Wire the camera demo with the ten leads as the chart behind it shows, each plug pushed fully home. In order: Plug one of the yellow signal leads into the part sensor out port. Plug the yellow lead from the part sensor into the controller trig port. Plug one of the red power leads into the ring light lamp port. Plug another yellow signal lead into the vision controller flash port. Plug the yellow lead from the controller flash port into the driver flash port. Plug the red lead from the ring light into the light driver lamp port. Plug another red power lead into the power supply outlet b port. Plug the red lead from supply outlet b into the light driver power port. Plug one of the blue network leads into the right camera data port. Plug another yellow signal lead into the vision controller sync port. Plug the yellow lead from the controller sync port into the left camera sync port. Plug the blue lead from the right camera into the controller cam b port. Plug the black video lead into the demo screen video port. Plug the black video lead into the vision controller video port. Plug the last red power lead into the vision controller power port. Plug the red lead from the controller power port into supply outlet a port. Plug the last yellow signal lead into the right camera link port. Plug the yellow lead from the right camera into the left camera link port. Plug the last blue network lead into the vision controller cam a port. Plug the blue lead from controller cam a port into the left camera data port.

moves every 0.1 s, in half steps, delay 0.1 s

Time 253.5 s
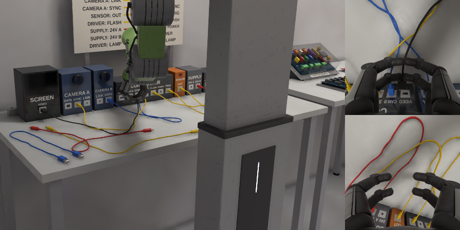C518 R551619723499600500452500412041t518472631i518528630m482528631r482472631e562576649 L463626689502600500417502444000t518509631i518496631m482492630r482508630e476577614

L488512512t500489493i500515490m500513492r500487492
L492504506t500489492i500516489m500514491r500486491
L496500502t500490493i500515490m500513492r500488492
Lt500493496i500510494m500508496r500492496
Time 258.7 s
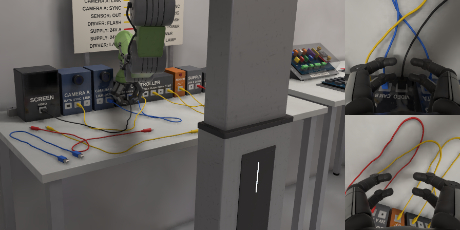C518 R551619724500600500452500412041t518472631i518528630m482528631r482472631e562576650 L457629696502600504419504442031t518525631i518478631m482477630r482523630e473576619

Lm500496501
Lm500497501
hold
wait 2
L502500495m500498501
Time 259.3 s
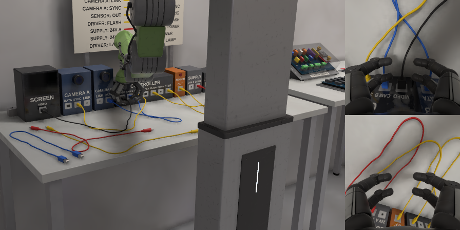C518 R551619724500600500452500412041t518472631i518528630m482528631r482472631e562576650 L457629696502600504419504442040t518528631i518472630m482472630r482528631e473576619

L502498495
L504496494
L505488491
L505480487m500500501
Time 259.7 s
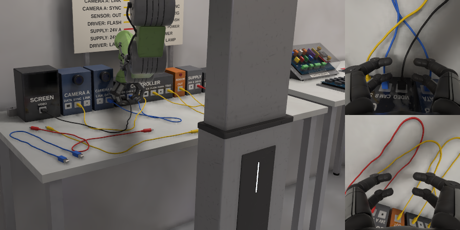C518 R551619724500600500452500412041t518472631i518528630m482528631r482472631e562576650 L457629695502600504419504442040t518528631i518472630m482471631r482528631e474577618

L503476479496498502500m500501500
L497474469495496503500
L478480453495492503500m500502499
L456486439496488502500
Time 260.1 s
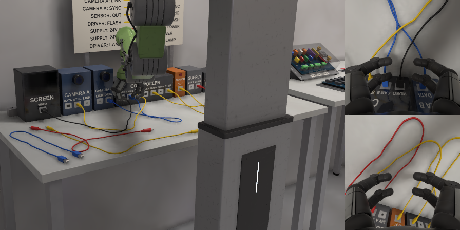C518 R551619724500600500452500412041t518472631i518528630m482528631r482472631e562576650 L458624691501600502420502440040t518528631i518472630m482471631r482528631e474576616

L440494431498486501500
L427498428498482501500
L421500428498480501500
L419500429498482501500
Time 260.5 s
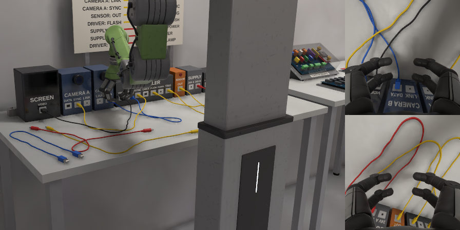C518 R551619724500600500452500412041t518472631i518528630m482528631r482472631e562576650 L446623677500600501427501432040t518528631i518472630m482472630r482528631e471579606

L422502430498482501500
L423502428498482501500
L425500427498482501500
L423498428498480501500
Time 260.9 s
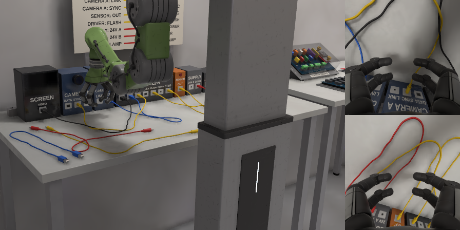C518 R551619724500600500452500412041t518472631i518528630m482528631r482472631e562576650 L429623662500600501437501423040t518528631i518472630m482472630r482528631e467581597

L425500427498480501500
L425500427500482500500
L425500429500482500500
L425500429498482501500
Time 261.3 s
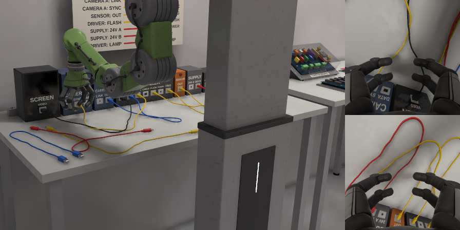C518 R551619724500600500452500412041t518472631i518528630m482528631r482472631e562576650 L412623646500600501448501414040t518528631i518472630m482472630r482528631e462582591

L426502430498482501500
L430504433498484501500
L441508443499488503500
L454512453499492503500
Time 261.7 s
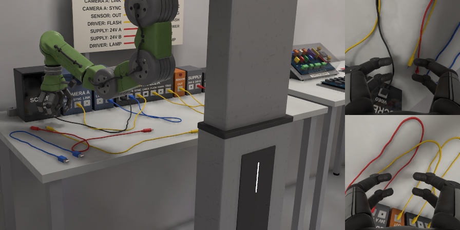C518 R551619723500600500452500412041t518472631i518528630m482528631r482472631e562576650 L396624631500600501460501408040t518528631i518472630m482472630r482528631e456581587

L470512468
L484510483
L492504493
L500502496500500500500
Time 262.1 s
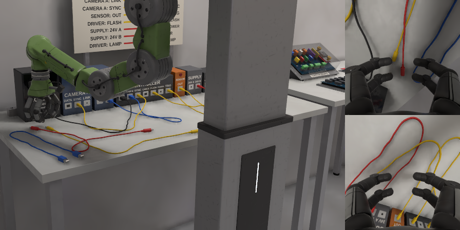C518 R551619723500600500452500412041t518472631i518528630m482528631r482472631e562576650 L388626624500600500463500407040t518528631i518472630m482472630r482528631e452582585

hold
L502498499
L500498500t500497500i500503500m500503500r500497500
L498504501497500495500t500495500i500505500m500505500r500495500
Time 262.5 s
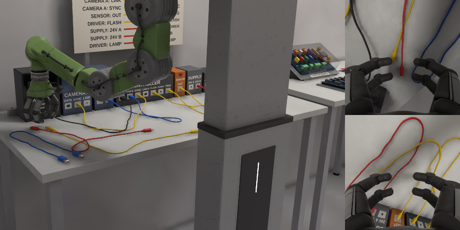C518 R551619723500600500452500412041t518472631i518528630m482528631r482472631e562576650 L388627624500600500463500407040t518528631i518472630m482472630r482528631e452582585

L495510503495500489500i500505500m500505500r500495500
L489514505492498484500t500497500i500505500m500505500r500495500
L485518507492498477500t500498500i500505500m500505500r500495500
L485520507492498477500t500498500i500505500m500505500r500495500
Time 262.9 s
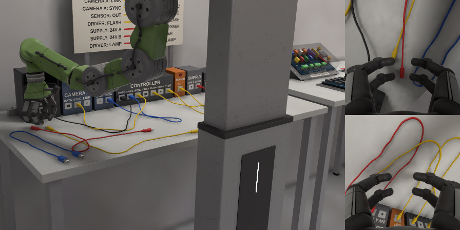C518 R551619723500600500452500412041t518472631i518528630m482528631r482472631e562576650 L387630625510599496464500407029t518523631i518478630m482478630r482522631e447579587

L489520505493498481500t500497500i500505500m500505500r500495500
L494520501498500490500t500496500i500505500m500505500r500495500
L499518498498500496500t500496500i500505500m500505500r500495500
L503516497t500496499i500505500m500505500r500495500
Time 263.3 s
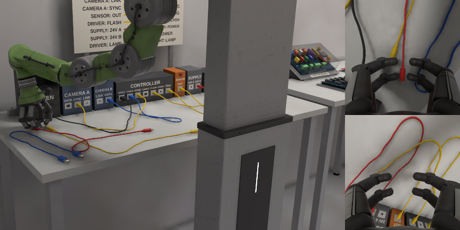C518 R551619724500600500452500412041t518472631i518528630m482528631r482472631e562576650 L384635626522597492465500406019t518519631i518484630m482484630r482516631e438574592

L504510498t500496499i500505500m500505500r500495500
L502504499t500496500i500505500m500505500r500495500
Lt500496500i500505500m500499500r500501500
Lt500496500i500505500m500499500r500501500
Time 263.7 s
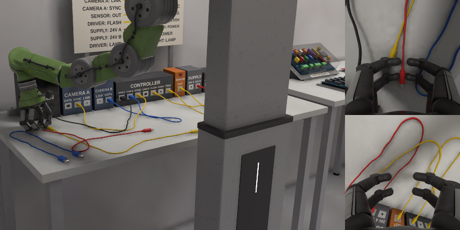C518 R551619723500600500452500412041t518472631i518528630m482528631r482472631e562576650 L385636626522597491465500406008t518514631i518490631m482488631r482513631e438575592

Lt500496500i500505500
Lt500496500
Lt500496500
Lt500496500
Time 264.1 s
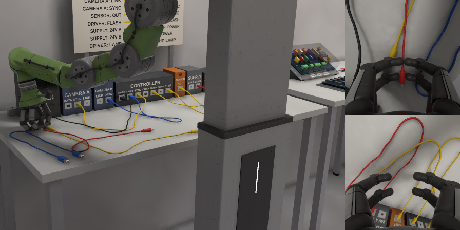C518 R551619723500600500452500412041t518472631i518528630m482528631r482472631e562576650 L385637626522597491465500406000t518509631i518495631m482487631r482514631e438575592

Lt500496500
Lt500500499i500502499m500502499r500498499
Lt500499498i500504497m500504498r500496498
hold
Li500504498
L502492499
L502482499
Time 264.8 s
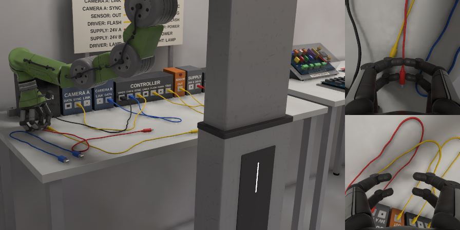C518 R551619723500600500452500412041t518472631i518528630m482528631r482472631e562576650 L385637626522597491465500406000t518508630i518495630m482488630r482513630e438575592

L502468499
L501458497
L501458497
L502466499
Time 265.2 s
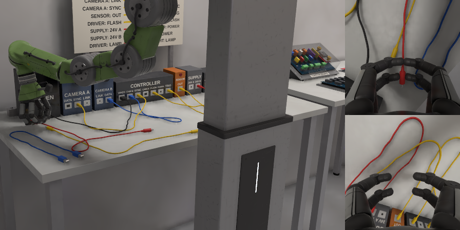C518 R551619723500600500452500412041t518472631i518528630m482528631r482472631e562576650 L385630626522597491465500406000t518508630i518496630m482488630r482513630e438573592

L502480499
hold
hold
Lt500499499
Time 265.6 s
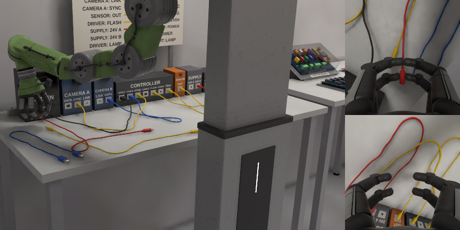C518 R551619723500600500452500412041t518472631i518528630m482528631r482472631e562576650 L385626626522597491465500406000t518508630i518496630m482488630r482513630e437570592

hold
B500499500
B499491500
B499477500
Li500502498 B498465500
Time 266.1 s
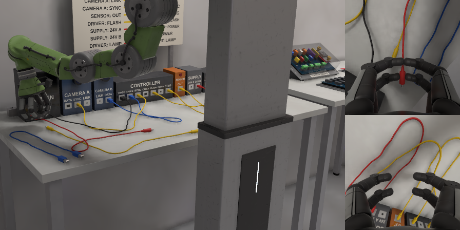C518 R551619724500600500452500412041t518472631i518528630m482528631r482472631e563576650 L385627626522597491465500406000t518509630i518496630m482488630r482513630e439570593

B498462500
B498469500
B499484500
L491506489502500499500
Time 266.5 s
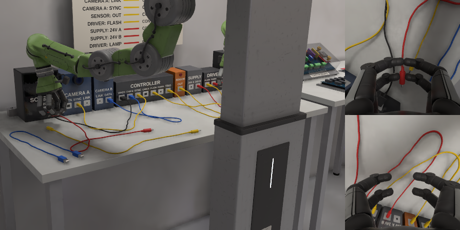C518 R566620733499600499452499412041t518472631i518528630m482528631r482472631e575576659 L399625636521597491465499406000t518508630i518496630m482488630r482513630e451570601

hold
hold
hold
hold
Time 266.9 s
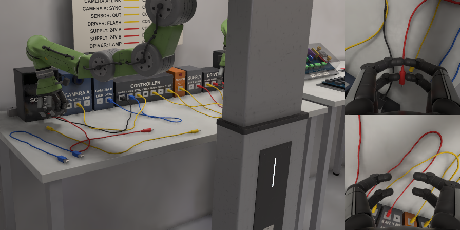C518 R563618732501600500452501412041t518472631i518528630m482528631r482472631e576576659 L397627634523597492465500406000t518508630i518496630m482488630r482513630e451570601

L511492506
hold
hold
hold
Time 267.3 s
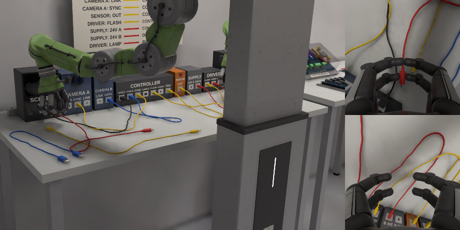C518 R566619733500600500452500412041t518472631i518528630m482528631r482472631e576576659 L399626636522597491465499406000t518508630i518496630m482488630r482513630e452570602

hold
hold
hold
hold
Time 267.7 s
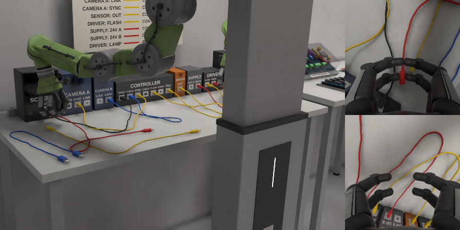C518 R564619732500600500452500412041t518472631i518528630m482528631r482472631e576576659 L398626635522597492465500406000t518508630i518496630m482488630r482513630e452570601

Li500502499
hold
hold
L509494500502512504500
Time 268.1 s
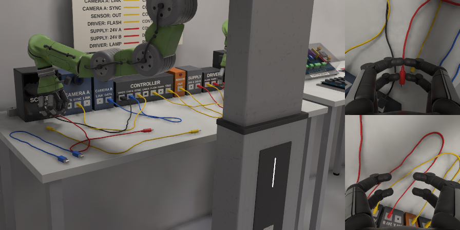C518 R565619733500600500452500412041t518472631i518528630m482528631r482472631e576576659 L399626635522597491465500406000t518508630i518496630m482488630r482513630e452570601

L521488503503526507500
L537480509507544510500
L550472512510560513500
L555468514513570514500
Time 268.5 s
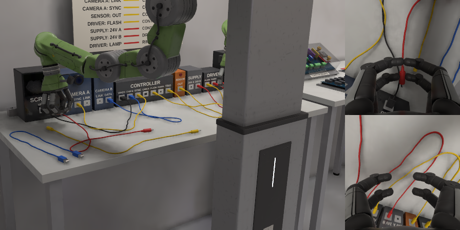C518 R565619733500600500452500412041t518472631i518528630m482528631r482472631e576576659 L402624636515598491448500415000t518508630i518495630m482488630r482513630e458572600

L556470516515572513500
L560474516513570509500
L568478513511566504500
L580486512507560501500
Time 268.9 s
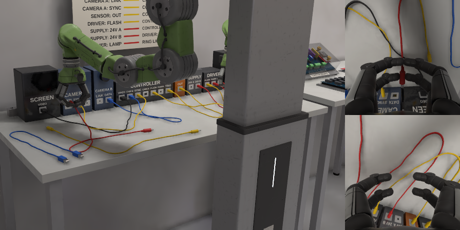C518 R565619733500600500452500412041t518472631i518528630m482528631r482472631e576576659 L415618640501600497412500453000t518508630i518495630m482488630r482513630e472574595

L591494511503554501500
L597496510500550500500
L601496509499548498500
L601498509498548496500t500499499
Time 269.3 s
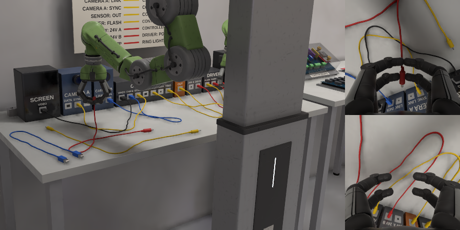C518 R565619733500600500452500412041t518472631i518528630m482528631r482472631e576576659 L433616643499600500400499494000t518508630i518495630m482488630r482513630e485575589

L599498510498548496500
L598500512501548497500
L598502512501546497500
L597504504499544498500
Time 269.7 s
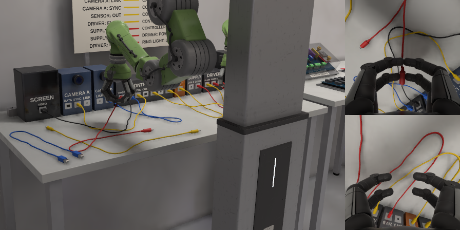C518 R565619733500600500452500412041t518472631i518528630m482528631r482472631e576576659 L455615646499600500405499531000t518509630i518496630m482488630r482513630e495574583

Re500498500 L596506493499540498500e522512470
Re500496500 L596508478499536498500e519518460
L597508467499532498500
L597506462498530496500
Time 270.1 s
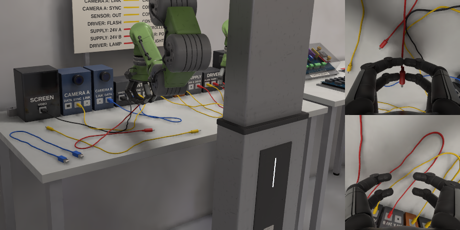C518 R565619733500600500452500412041t518472631i518528630m482528631r482472631e576576659 L476616645499600500419499558000t518509630i518496630m482488630r482513630e500576575

L596508465498526496500
L595512481497514499500
L597514500495500503500
L596518522493482503500
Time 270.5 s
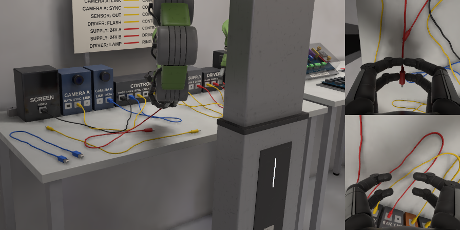C518 R565619733500600500452500412041t518472631i518528630m482528631r482472631e576575659 L497618639499600500431499572000t518509630i518496630m482488630r482513630e501578566

L595522540491468504500e507502567
L596524546489460505500i500503499e520494581
L592522546490460507500e527494582
L575528538493468503500e528498566
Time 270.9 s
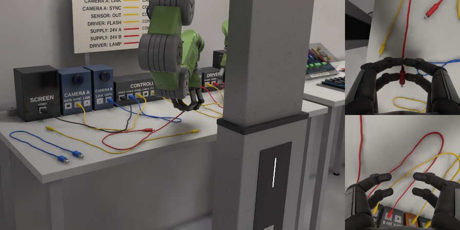C518 R565619733500600500452500412041t518472631i518528630m482528631r482472631e576575659 L517622646494600492418500558000t518509630i518496630m482488630r482513630e502578579

L555534528496476500500e521502545
L528542513497486499500e511514524
L511544504
L502540499502496499500
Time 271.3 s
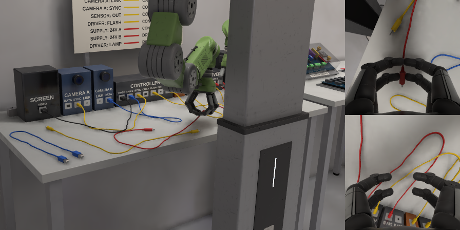C518 R565619733500600500452500412041t518472631i518528630m482528631r482472631e576575659 L529629652493599485410500543000t518509630i518496630m482488630r482513630e507578590

L499532498
L499520498
L501510497502500499500
hold
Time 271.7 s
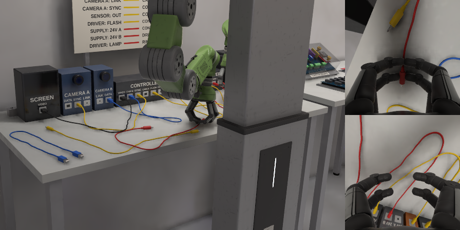C518 R565619733500600500452500412041t518472631i518528630m482528631r482472631e576575659 L529637652494599486409500542000t518509630i518496630m482488630r482513630e507582590

L499500498
Lt500497499i500505498m500506498r500494498
Lt500493496i500510493m500511494r500489494
Lt500492495i500512492m500513493r500487493
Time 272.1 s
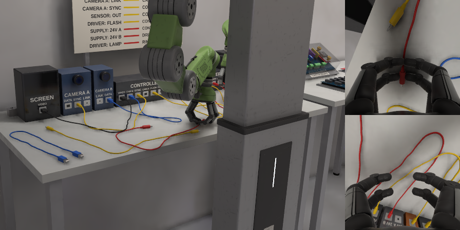C518 R565619733500600500452500412041t518472631i518528630m482528631r482472631e576575659 L530637653494599486409500542000t518509630i518496630m482488630r482513630e506583589

Lt500499497i500503495m500506495r500493495
Lt500511501i500487500m500493499r500506499
Lt500520501i500475501m500484501r500515501
Lt500519502i500476502m500483501r500517501
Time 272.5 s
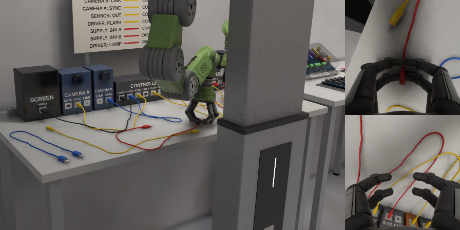C518 R565619733500600500452500412041t518472631i518528630m482528631r482472631e576575659 L530637653494599486409500542000t518511629i518495628m482487629r482513629e506583589

Li500485501m500488501r500512501
Lt500503500m500496500r500505500
Lr500501500
hold
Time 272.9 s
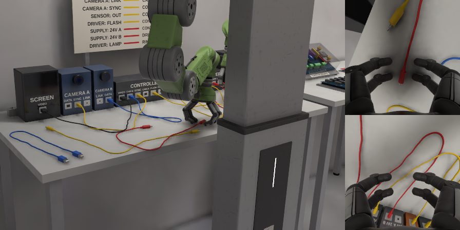C518 R565619733500600500452500412041t518472631i518528630m482528631r482472631e576575659 L530637653494599486409500542041t518529631i518472630m482472630r482528630e506583589

Lt500499500i500501500
hold
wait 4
L498492496
L498486496
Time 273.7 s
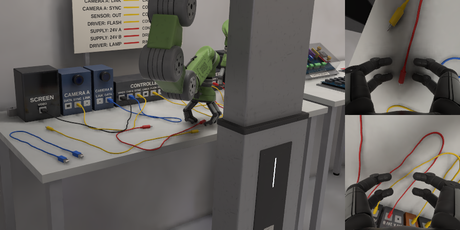C518 R565619733500600500452500412041t518472631i518528630m482528631r482472631e576575659 L530637653494599486409500542040t518528631i518472630m482472630r482528630e506583589

L499478494
L499468494
L497458495
L490454493500502500500
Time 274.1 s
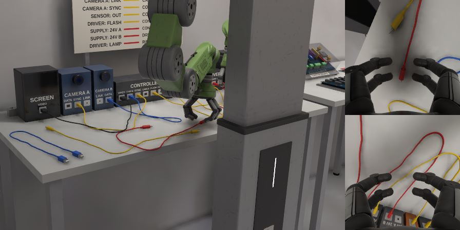C518 R565619733500600500452500412041t518472631i518528630m482528631r482472631e576575659 L529632652494599487409500542040t518528631i518472630m482472630r482528630e506580589

L473460490502510499500
L450470483502518499500
L425484475504526498500
Re500498500 L407494470505532497500e476504443
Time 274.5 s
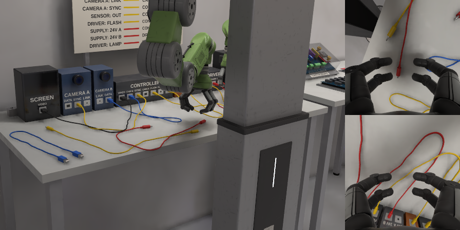C518 R565619733500600500452500412041t518472631i518528630m482528631r482472631e576575659 L523624650494599488412500548040t518528631i518472630m482472630r482528630e504575585

L400500469506536495500
L397502468506538495500
L396500471505538497500
L398502470505536497500
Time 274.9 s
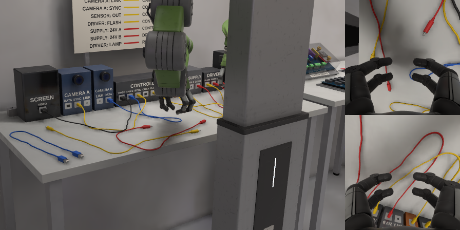C518 R565619733500600500452500412041t518472631i518528630m482528631r482472631e576575659 L502623644496600495428501569040t518528631i518472630m482472630r482528630e500576572

L401504471505534496500
L406504473503532497500
L418510476502524499500
L435516479502516499500
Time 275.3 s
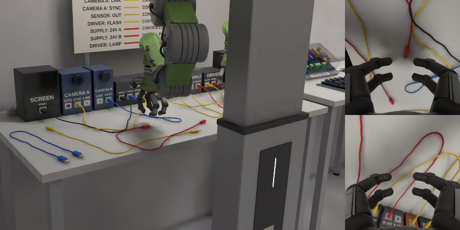C518 R565619733500600500452500412041t518472631i518528630m482528631r482472631e576575659 L481624638500600499448501586040t518528631i518472630m482472630r482528630e502574566

L458514484
L476512491
L491506495
hold
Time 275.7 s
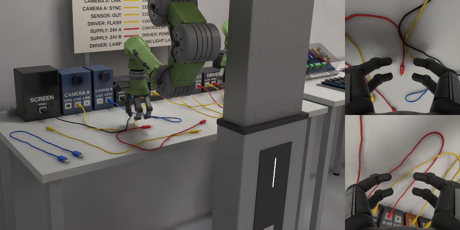C518 R565619733500600500452500412041t518472631i518528630m482528631r482472631e576575659 L471627635501600500455501589040t518528631i518472630m482472630r482528630e504575566

hold
hold
L504502500500504500500t500497500i500503500m500502500r500498500
L510506502500506500500t500492500i500505500m500508500r500492500
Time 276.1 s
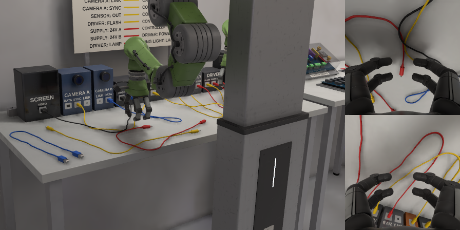C518 R565619733500600500452500412041t518472631i518528630m482528631r482472631e576575659 L471627635500600500454500589040t518528631i518472630m482472630r482528630e504575566

L516510506501508502500t500491500m500510500r500490500
L519514509501510502500t500498500i500505500m500505500r500495500
L519520507502510499500t501500500i500505500m500504500r500496500
L512522503502508499500t501500500
